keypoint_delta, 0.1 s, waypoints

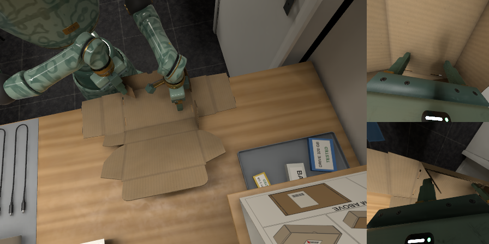R -263 720 380, 17 98 -13, 73 -4 68, 0. L -66 763 369, 0 100 0, -17 0 98, 86. Base. Camera 1578, -6 94 33, 100 6 0

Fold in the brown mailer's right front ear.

R514509514502499501503498500 L500507501501501505502501496 B500500500
